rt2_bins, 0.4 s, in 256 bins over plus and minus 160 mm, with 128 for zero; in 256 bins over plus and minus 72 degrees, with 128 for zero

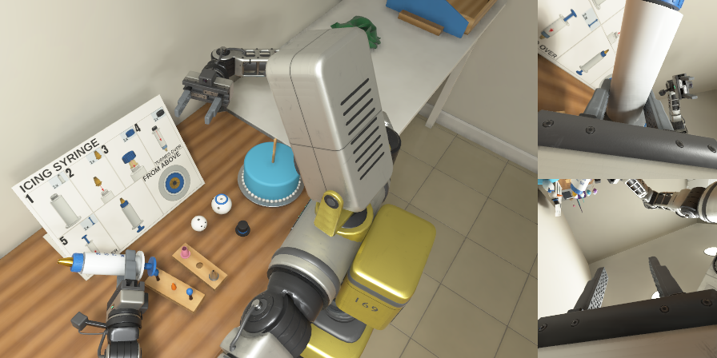R 441 -95 1227, -26 97 5, -97 -26 0, 60. L 423 205 1028, 63 -77 -2, -34 -31 89, 44. Base. Camera -20 452 1915, 26 -55 -79, -86 -50 6

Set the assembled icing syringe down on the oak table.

0 128 128 128 128 128 128 116 146 170 85 184 75 115 175 128 128 128
